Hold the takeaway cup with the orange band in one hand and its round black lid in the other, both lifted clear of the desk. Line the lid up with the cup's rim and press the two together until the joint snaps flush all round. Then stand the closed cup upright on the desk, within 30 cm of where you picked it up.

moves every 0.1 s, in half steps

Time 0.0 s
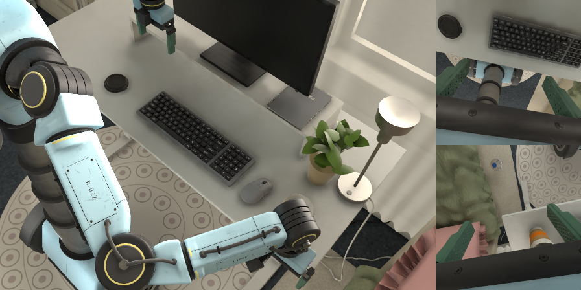C554 R543725330500600500426500568110e470672312 L466701485500600501574500433110e399647519

hold
R500500504496496498500 L496504505
R498502508493490496500 L489508508
R496504518485478495500 L475520519500498500500
R495506529475466492500 L461532530
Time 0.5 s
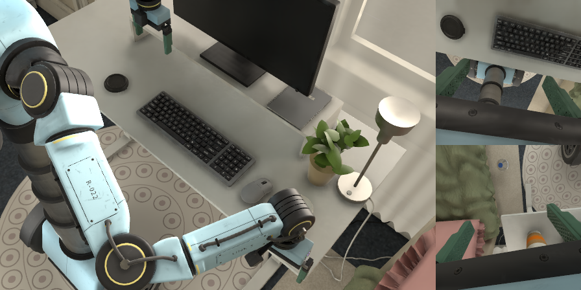C554 R542726333503600492419508558110e470671311 L463705488501600501575500433110e396648521

R496506536469460490500 L454538535500496500500
R499508538469458487500 L451540536500492500500
R499510538469456487500 L451542536500490500500
R499512538469456490500e513498506 L454542535500488500500
R501512538469458490500e517500511 L454542535499486502500
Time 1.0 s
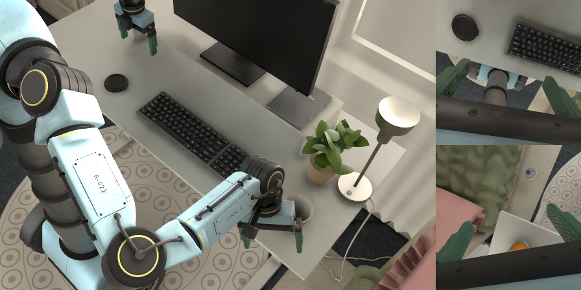C554 R542728343523592467406529515110e473668311 L449716498501600501580500440110e382654529

R505512540470458488500 L455544534499484502500
R507512541469456487500 L457546534500482500500
R507514541468456489500 L457548534500480500500
R506516543469456490500 L457548533500478500500
R508518544469456490500e553472533 L459548534500476500500
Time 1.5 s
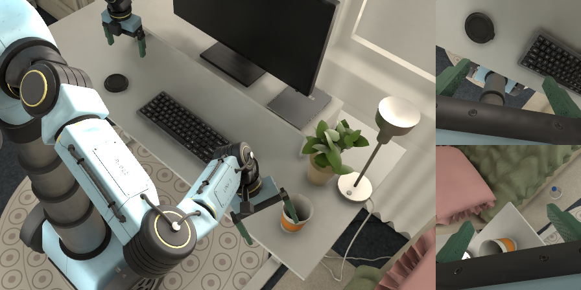C554 R543732355550576457414537466110e484661316 L437729507500600501590500456110e369660533

R509518540470458488500e533506532 L458550531500474500500
R511518541470458488500e510538525 L461552530500474500500
R508522542468458489500e498554521 L463554526500474500500
R509526545468456489500e492556521 L465558527500472500500
R511526546468456489500 L469560527500472500500
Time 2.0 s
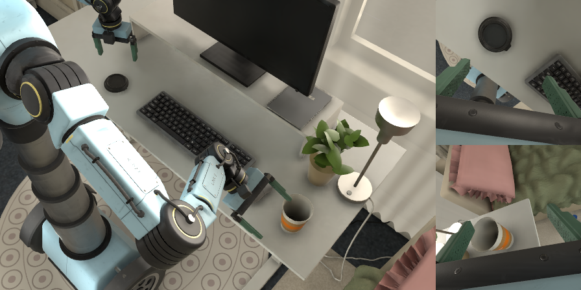C554 R547738367574556463441529425110e488670323 L427744515500600500598500481110e358666533

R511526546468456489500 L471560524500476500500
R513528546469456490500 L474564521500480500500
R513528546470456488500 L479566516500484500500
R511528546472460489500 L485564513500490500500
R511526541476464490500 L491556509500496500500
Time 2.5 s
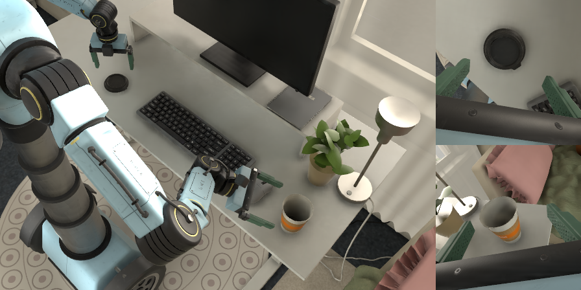C554 R550745380591538482478508403110e486680329 L421762520500600500600500496110e354673530

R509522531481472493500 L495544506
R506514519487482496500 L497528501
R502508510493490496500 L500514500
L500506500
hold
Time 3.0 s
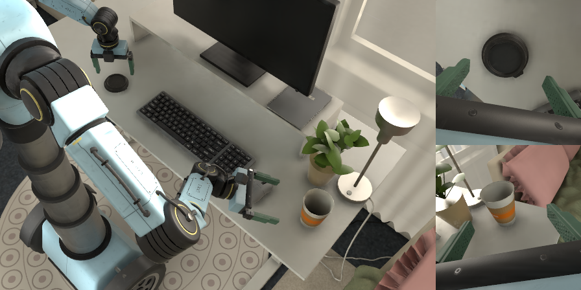C554 R551748383594534490490500401110e485683331 L420768521500600500600500496110e354677529

hold
R503500499502500501497 L500500500
R515508501 L497504501
R530516503500498500497 L495512502500498500500
R546526507499492502500 L494522504
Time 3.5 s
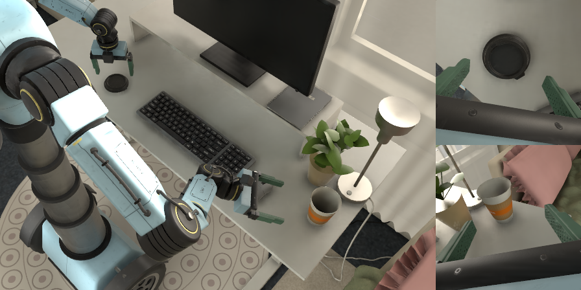C554 R556750384594534492491500400104e485684332 L420769521500600500600500496110e354677528

R559534507499488502497 L496528505
R567536508500484500500 L496530503
R566536510502484501497 L497532501
R564534509501488503500 L499530502501500498500
R564532506501492503497 L499530502
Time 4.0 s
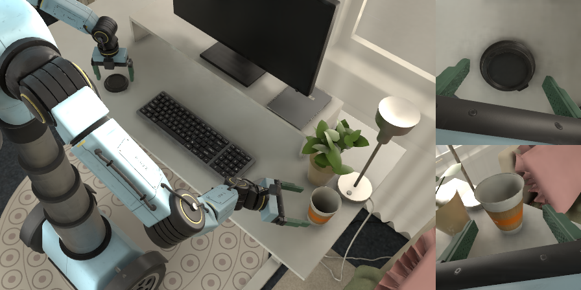C554 R574760386594535503504500400095e487689340 L419778521500600500600500496110e355681526

R556528505 L500526500
R543522503500498500497 L500518500500500500497
R528512502 L500512500
R517506502500500500497 L500508500500500500496
R507504499 L500504500
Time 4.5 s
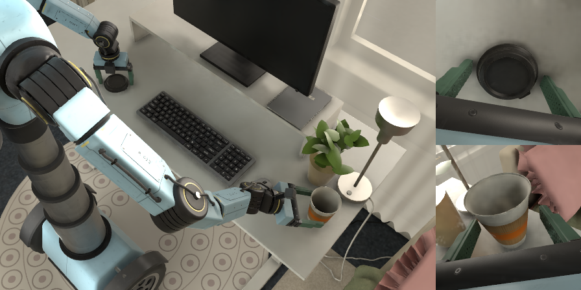C554 R583764387594535505505500400089e489694350 L419782522500600500600500496103e357683524

hold
R500500500
R500500500500500500497 L500500500500500500497
hold
R500500500500500500497 L500500500500500500497
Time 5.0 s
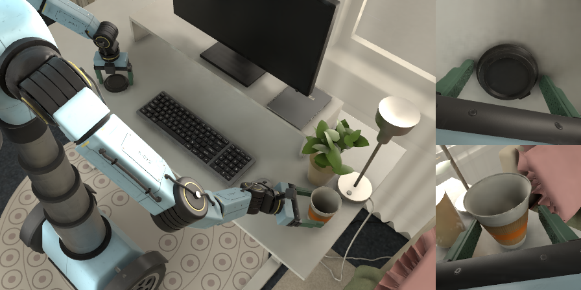C554 R584764387594535505505500400083e489694351 L419782521500600500600500496097e357683524

hold
R500500500500500500497 L500500500500500500497
hold
R500500500500500500497 L500500500500500500497
hold
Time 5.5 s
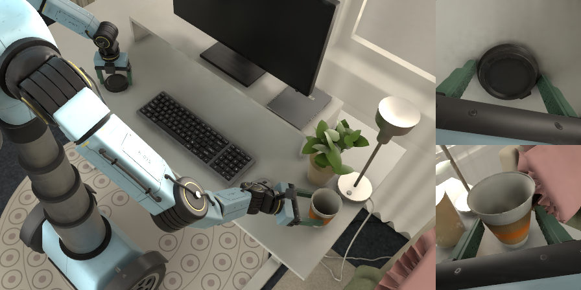C554 R584764387594535505505500400077e489694351 L419782521500600500600500496094e357683524

R500500500500500500497 L500500500500500500497
L500500500500500500497
R500500500500500500497
hold
R500500500500500500497
hold
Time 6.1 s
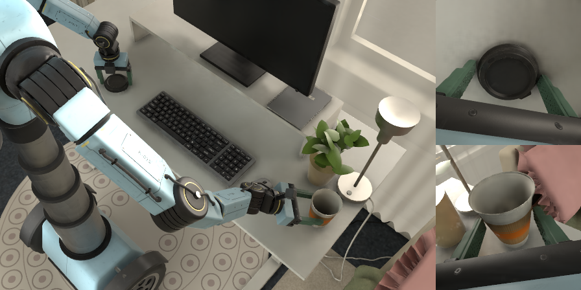C554 R584764387594535505505500400071e489694351 L419782521500600500600500496093e357683524

R500500500500500500497
R500500500500500500497
R500500500500500500497 L500500500500500500497
R500500500500500500526
hold
hold
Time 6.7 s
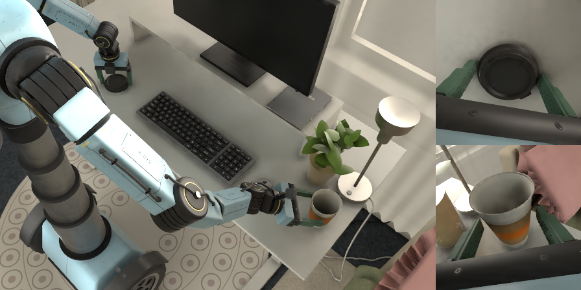C554 R584764387594535505505500400087e489694351 L419782521500600500600500496093e357683524

hold
hold
R508500502
R517500502
R523502502
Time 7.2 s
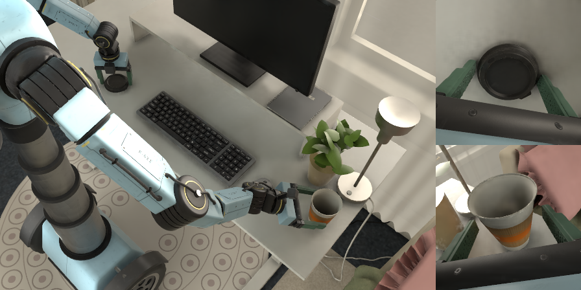C554 R585764387594535505505500400096e489694352 L419782521500600500600500496093e357683524

R524502501
R520502501
R513500502
R506500501
hold
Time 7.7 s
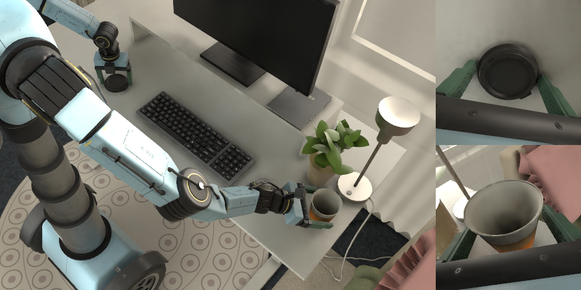C554 R590764388594534505505500400096e490695357 L419782521500600500600500496093e357683524

hold
R501500498500500500497
hold
R500500500500500500497
hold
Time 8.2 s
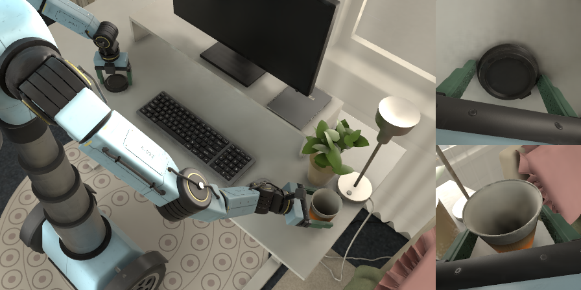C554 R590764387594535505505500400091e490695357 L419782521500600500600500496093e357683524

R500500500500500500497
hold
R500500500500500500497
hold
R500500500500500500497
